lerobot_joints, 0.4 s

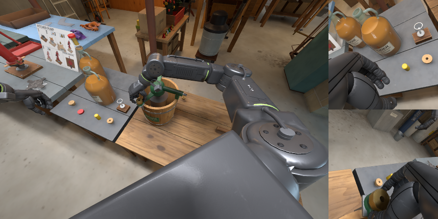R joints 68 44 -71 109 86 -62 -16, 471 -66 268, -1 0 -100, 25 97 0, 21, tips 12 15 105, 13 59 106, 5 38 58, -9 35 52, -18 34 47. L joints 109 58 -114 90 99 -59 5, 561 299 313, -22 8 -97, -88 42 23, 23, tips 13 -21 105, 18 -56 106, 4 -57 106, -11 -57 103, -23 -59 92. Torso joints 754. Base. Camera 118 -30 691, 50 -25 -83, -44 -90 0
{"right_j1.pos": 68.2, "right_j2.pos": 44.4, "right_j3.pos": -71.5, "right_j4.pos": 109.4, "right_j5.pos": 86.3, "right_j6.pos": -61.8, "right_j7.pos": -16.0, "right_grip.pos": 26, "right_thumb_x.pos": 11.8, "right_thumb_y.pos": 14.6, "right_thumb_z.pos": 104.5, "right_index_x.pos": 12.7, "right_index_y.pos": 59.2, "right_index_z.pos": 105.7, "right_middle_x.pos": 5.5, "right_middle_y.pos": 37.8, "right_middle_z.pos": 57.8, "right_ring_x.pos": -8.7, "right_ring_y.pos": 35.1, "right_ring_z.pos": 52.1, "right_little_x.pos": -18.3, "right_little_y.pos": 34.0, "right_little_z.pos": 46.9, "left_j1.pos": 108.7, "left_j2.pos": 57.7, "left_j3.pos": -113.7, "left_j4.pos": 90.0, "left_j5.pos": 99.3, "left_j6.pos": -58.5, "left_j7.pos": 4.9, "left_grip.pos": 28, "left_thumb_x.pos": 12.6, "left_thumb_y.pos": -21.5, "left_thumb_z.pos": 104.7, "left_index_x.pos": 17.6, "left_index_y.pos": -56.4, "left_index_z.pos": 105.7, "left_middle_x.pos": 3.7, "left_middle_y.pos": -57.0, "left_middle_z.pos": 105.9, "left_ring_x.pos": -10.5, "left_ring_y.pos": -57.4, "left_ring_z.pos": 102.5, "left_little_x.pos": -23.4, "left_little_y.pos": -58.7, "left_little_z.pos": 91.6, "t1.pos": 753.5, "forward.pos": 0.0, "left.pos": 0.0, "turn_left.pos": 0.0}

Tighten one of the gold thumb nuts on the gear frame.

{"right_j1.pos": 68.1, "right_j2.pos": 44.4, "right_j3.pos": -71.5, "right_j4.pos": 109.3, "right_j5.pos": 86.3, "right_j6.pos": -61.7, "right_j7.pos": -16.0, "right_grip.pos": 16, "right_thumb_x.pos": -5.3, "right_thumb_y.pos": 21.0, "right_thumb_z.pos": 104.6, "right_index_x.pos": 28.8, "right_index_y.pos": 53.5, "right_index_z.pos": 105.8, "right_middle_x.pos": 5.5, "right_middle_y.pos": 37.8, "right_middle_z.pos": 57.0, "right_ring_x.pos": -8.7, "right_ring_y.pos": 35.1, "right_ring_z.pos": 52.3, "right_little_x.pos": -18.1, "right_little_y.pos": 34.0, "right_little_z.pos": 46.9, "left_j1.pos": 108.7, "left_j2.pos": 57.6, "left_j3.pos": -113.7, "left_j4.pos": 89.9, "left_j5.pos": 99.4, "left_j6.pos": -58.5, "left_j7.pos": 4.8, "left_grip.pos": 28, "left_thumb_x.pos": 12.6, "left_thumb_y.pos": -21.5, "left_thumb_z.pos": 104.7, "left_index_x.pos": 17.6, "left_index_y.pos": -56.4, "left_index_z.pos": 105.8, "left_middle_x.pos": 3.2, "left_middle_y.pos": -56.8, "left_middle_z.pos": 105.8, "left_ring_x.pos": -10.6, "left_ring_y.pos": -58.1, "left_ring_z.pos": 102.7, "left_little_x.pos": -23.6, "left_little_y.pos": -58.5, "left_little_z.pos": 91.7, "t1.pos": 753.5, "forward.pos": -0.1, "left.pos": 0.0, "turn_left.pos": 0.0}
